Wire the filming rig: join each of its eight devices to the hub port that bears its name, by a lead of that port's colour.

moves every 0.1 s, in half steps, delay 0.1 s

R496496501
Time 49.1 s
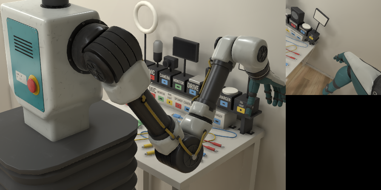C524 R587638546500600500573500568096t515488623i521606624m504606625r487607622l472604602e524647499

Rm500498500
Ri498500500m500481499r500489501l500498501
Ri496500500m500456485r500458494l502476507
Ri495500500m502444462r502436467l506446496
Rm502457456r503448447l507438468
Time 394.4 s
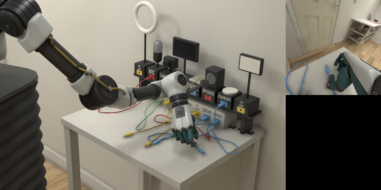C524 R547693587540591492480500402019t517523606i517571608m506543574r490540566l478539559e466640573

R514526499
R508522498500498498500
R502518500
R500516502502498498500
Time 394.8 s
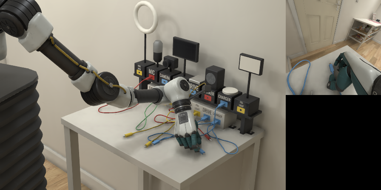C524 R551699587541591492482500402019t517523606i517571608m506543574r490540566l478539559e467638578

R505506505502494498500
R507500505500492498500
R509500506500492498500
R510500508500492498500
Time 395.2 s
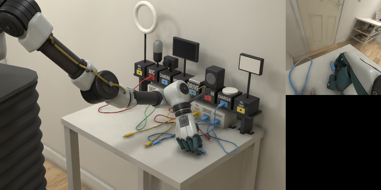C524 R552701588543590494485500401019t517523606i517571607m506543574r490540566l478539559e466638580

R510500510500492498500
R511500514500490498500t500499501
R511502516500492498500
R509502514500492498500
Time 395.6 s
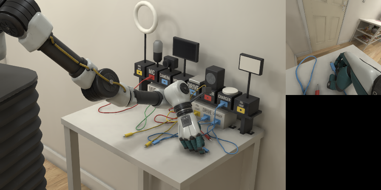C524 R555701590544590496491500400018t517524606i517570607m506543574r490540566l478539559e467637582

R504502511t500498502
hold
Rt500497502
Ri499501501
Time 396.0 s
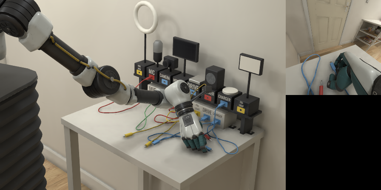C524 R557701592545589498495500400017t517525606i517571607m506543574r490540566l478539559e467636585

R498502498500500498500t500501501i500497501
R503500493t500508498i501491497m500500499r500500499l501500499
R506500491499500496500t501519493i503482492m500500497r500500497l501500497
R511500492499500496500t503526488i505478487
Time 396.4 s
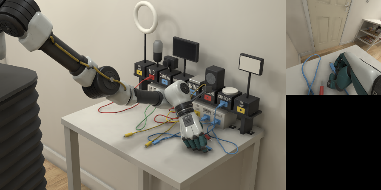C524 R557701592546589498495500400011t518528605i518565606m506543573r490540565l479539559e467636584

R509500496499500494500t499495502i499505503m500500502r500500501l500500502
Rt498485506i497513507m500500502l500500502
R498496498t498481507m500500502
Rt498485504i498508503m500500501r499500502l500500501
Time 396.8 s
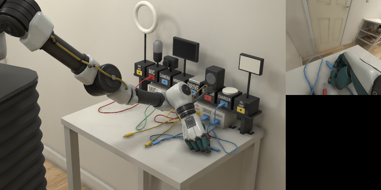C524 R560701591549587498495500400007t518531605i518563606m507543574r490540565l479539559e468634586

Rt498489503i499505502
R496502501
hold
Rt498496502
R498496500t498498501r500500499
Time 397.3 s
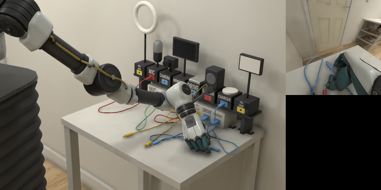C524 R560701591549587498495500400019t518522607i517568607m507543574r490540567l479539560e468634586

Ri500501502
Rt498500500
Rt499502499i500499501
hold
R496500499i500499500
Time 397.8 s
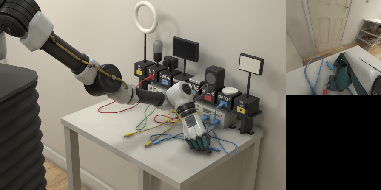C524 R560701591549587498495500400019t516522607i517569609m507543574r490540566l479539560e468634586

R494504499t501502500
R492506500t501503500i500499500
hold
Rt500503500
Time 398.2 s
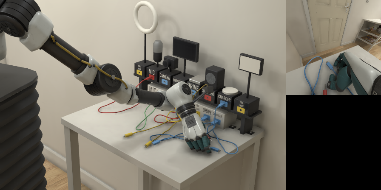C524 R560701591549587498495500400016t517524606i518568608m507543574r490540566l479539560e468634586

hold
Rt499502500
R493504497500502500500
R492504491t499502501i499500501 B500499503
R490504484500504502500 B499497507
R488504474500506502500t499501501 B499496511
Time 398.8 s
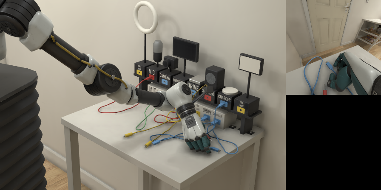C524 R560701591549587497495500400013t518527606i518567608m507543574r490540566l479539560e468635586

R487506466500506500500 B499495514
R486506460500506500500 B499494516
R485506456500508502500t499500500 B498493519
R484506452500510502500 B498492521
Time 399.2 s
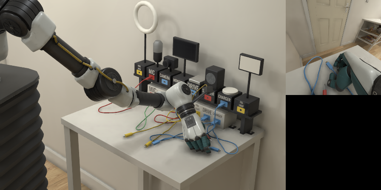C524 R560701591549587497495500400012t518528606i517567608m507543574r490540566l479539560e469637581

R484506450500510500500 B498492522
R484504450500510500500t498499501 B498492521
R484504452500508502500 B498492520
R484504454500508502500i499502501 B499492520
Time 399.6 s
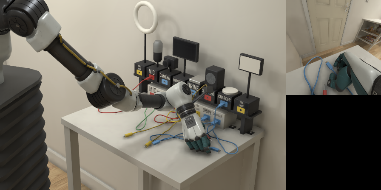C524 R560701590550587497494500400012t518527606i517566607m507543574r490540566l479539560e472640575

R486504460500508500500 B499493518
R487506468500506500500 B499495514
R491506475500504502500i499502501 B499496511
R492504481498504502500 B499497508
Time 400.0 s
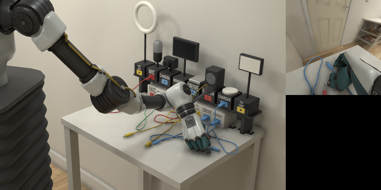C524 R560701591550587498495500400012t518527606i517566607m507543574r490540566l479539560e476640570

hold
R495506495t498498501i499502501
hold
hold
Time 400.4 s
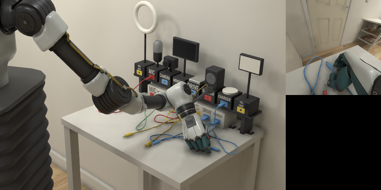C524 R560701591549587497494500400013t517527606i517567608m507543574r490540566l479539560e477640569

hold
R498496500501502504500t497498501i498504501
R498494500502502508500
R498492500500502508500t498498501
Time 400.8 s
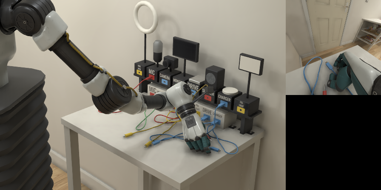C524 R560701590548588497494500400014t517526607i517568608m507543574r490540566l479539560e477640569

R498492500500504508500i499501500
R498492500500504508500i500499499
R498490500500504508500t501500499i500498499
R502492498500504508500t502501499
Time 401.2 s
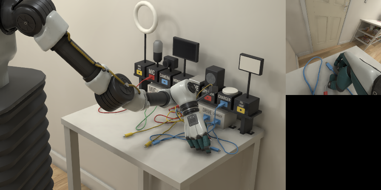C524 R560700590542590496491500400017t515524607i517570608m507543574r490540566l479539560e479638571

R509494494502504508500
R516496490502502508500i500499500
R522496489502502508500
R517502492
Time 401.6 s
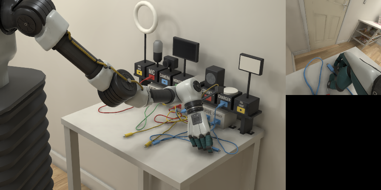C524 R562700589537593496489500401016t517525606i517569608m507543574r490540566l479539560e481636575

R507508496500502502500
R498508498
hold
hold
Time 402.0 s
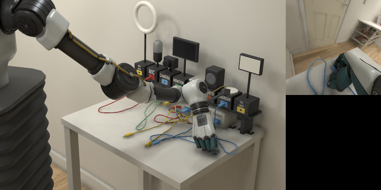C524 R565701588534594496487500401015t517526606i517568607m507543574r490540566l479539560e482633581

Rt500504501i500496501
hold
Ri500495500
Rt500503500i501495500
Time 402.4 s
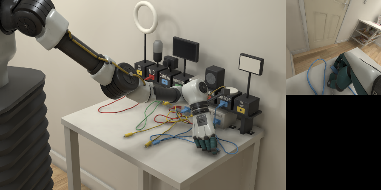C524 R565701588534594496488501401012t517528606i517566608m507543574r490540566l479539560e482633581

Ri501495500
Rt500502500i501495500
Rt500503500i500495500
Rt500504500i500495500
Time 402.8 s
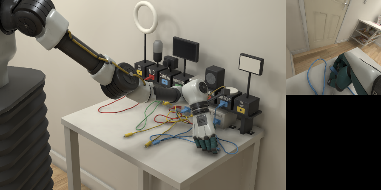C524 R565701588534594496487501401007t518530606i518560607m507543574r490540566l479539560e482633581

Rt500499500i499500500
Rt501509496i502492495m500500498r500501499l500500499
Rt502518490i504484489m500500497r500500497l501500497
Rt503525486i505479485m500500497
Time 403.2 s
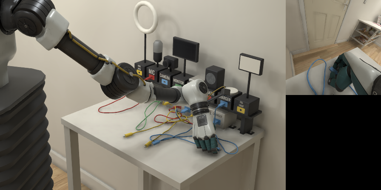C524 R565701588534594496487500401004t518531605i519558607m507543574r490540566l479539560e482633581

R493498497t502523487m500500497r500500497
R495490497t503524485i505478484m500500497r500500497l501500497
R495476497500498500500t503524484m500500497
R496458501500492498500t503523485i505478484m500500497r500500497
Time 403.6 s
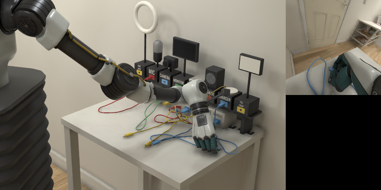C524 R565701588534594496487500401001t518534606i519557607m507543570r490540562l479539556e482633580

R491446506500486498500t502518488i504481487m500500497r500501497l500500498
R479442527499480496500t501514492i503485491m500500497l500500498
R469442547499472494500t501513492i503486491m500500497r500501497l500501498
R463446561501468494500t502516491i504483489m500500497l500501498
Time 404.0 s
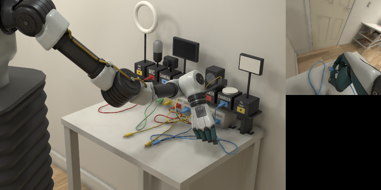C524 R563692591536593499497500400001t518534606i519557608m507543566r490540559l479539553e483634568

R461450567501466494500t502518489i504481487m500501498r500501498
R462456571501466494500t502520487i505479485l500501499
R462464571501466494500t503523484i506478482m500501499r500501499
R460472572503466495500t503522485i505478483m500501499r500502499l500501499
